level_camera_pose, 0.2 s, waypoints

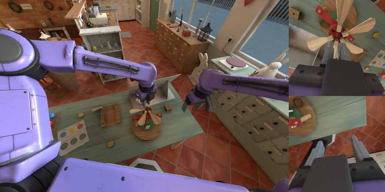R 259 462 284, 0 100 0, 98 0 19, 70. L 9 445 303, 0 100 0, -80 0 -60, 19. Base. Camera 1530, 0 78 62, 100 0 0
R565615321500600500598500519070 L502611326500600500420500440019 B500500500

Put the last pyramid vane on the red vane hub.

L497609328500600499424500435027
